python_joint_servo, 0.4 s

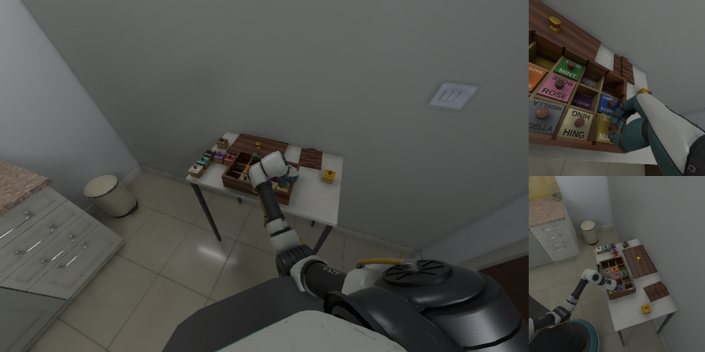R joints 22 -4 88 -33 -91 52, 509 -285 97, -4 3 -100, 53 -85 -5, 9, tips 15 35 124, 24 60 125, 6 58 125, -10 42 56, -22 41 51. Torso joints 447. Base. Camera 66 -31 699, 63 -23 -74, -35 -94 0
arm.servo_j([0.390, -0.073, 1.529, -0.581, -1.582, 0.913])
arm.gripper.move(0.009)
arm.move_thumb(0.015, 0.035, 0.124)
arm.move_index(0.024, 0.060, 0.125)
arm.move_middle(0.006, 0.058, 0.125)
arm.move_ring(-0.010, 0.042, 0.056)
arm.move_little(-0.022, 0.041, 0.051)
torso.move(0.447)
base.move(0.000, 0.000, 0.000)

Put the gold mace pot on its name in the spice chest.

arm.servo_j([0.377, -0.071, 1.508, -0.579, -1.554, 0.930])
arm.gripper.move(0.000)
arm.move_thumb(0.015, 0.044, 0.121)
arm.move_index(0.023, 0.055, 0.124)
arm.move_middle(0.006, 0.053, 0.123)
arm.move_ring(-0.011, 0.042, 0.056)
arm.move_little(-0.021, 0.041, 0.051)
